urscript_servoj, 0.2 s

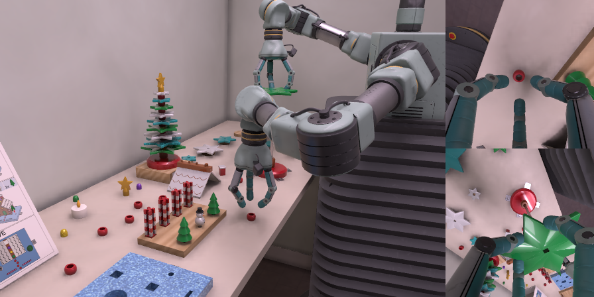R joints 111 29 -89 115 -99 104 122, 393 -68 278, -4 11 -99, -36 93 12, 47, tips 0 -1 144, 41 21 146, -41 21 146. L joints 55 65 -65 128 -143 114 71, 369 313 53, 1 0 -100, 66 75 0, 36, tips 0 26 146, 22 -13 147, -23 -13 147. Torso joints 331. Base. Camera 198 1144 455, 27 -91 -30, -96 -29 1
servoj([1.9302, 0.5144, -1.5549, 2.0086, -1.7299, 1.8161, 2.1375]) # right
rq_move(171) # right
set_thumb([0.000, -0.001, 0.144]) # right
set_index([0.041, 0.021, 0.146]) # right
set_middle([-0.041, 0.021, 0.146]) # right
servoj([0.9667, 1.1317, -1.1279, 2.2258, -2.4984, 1.9862, 1.2306]) # left
rq_move(190) # left
set_thumb([0.000, 0.026, 0.146]) # left
set_index([0.022, -0.013, 0.147]) # left
set_middle([-0.023, -0.013, 0.147]) # left
set_torso([0.331])
set_base([0.000, 0.000, 0.0000])

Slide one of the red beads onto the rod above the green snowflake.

servoj([1.8987, 0.5226, -1.5588, 2.0140, -1.7361, 1.7944, 2.1335]) # right
rq_move(198) # right
set_thumb([0.000, 0.000, 0.143]) # right
set_index([0.023, 0.018, 0.143]) # right
set_middle([-0.024, 0.018, 0.143]) # right
servoj([0.9352, 1.1330, -1.1319, 2.2205, -2.5112, 1.9555, 1.2402]) # left
rq_move(191) # left
set_thumb([0.000, 0.026, 0.147]) # left
set_index([0.023, -0.013, 0.147]) # left
set_middle([-0.022, -0.014, 0.147]) # left
set_base([0.000, 0.000, 0.0001])
